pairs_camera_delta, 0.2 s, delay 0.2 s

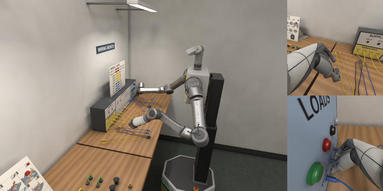R -130 13 2325, -60 74 30, 31 -13 94, 0, tips 18 39 122, 20 60 123, 7 48 68, -11 46 60. L -73 237 1420, -22 52 82, 94 -11 33, 13, tips 16 -31 122, 18 -71 123, 6 -47 80, -11 -43 71. Base. Camera 932, 2 -93 -37

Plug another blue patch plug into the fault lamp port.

R: position x=+0 y=-2 z=-1 rotation rx=-0.1 ry=+0.0 rz=+0.0 grip=+3 thumb thumb_x=+0 thumb_y=-3 thumb_z=+0 index index_x=-1 index_y=+3 index_z=+0 middle middle_x=+0 middle_y=+0 middle_z=+0 ring ring_x=+0 ring_y=+0 ring_z=+0 | L: position x=+0 y=+0 z=+0 grip=-1 thumb thumb_x=+0 thumb_y=+0 thumb_z=+0 index index_x=+0 index_y=+1 index_z=+0 middle middle_x=+0 middle_y=+0 middle_z=+0 ring ring_x=+0 ring_y=+0 ring_z=+0 | base forward=+0 left=+0 turn_left=+0.0
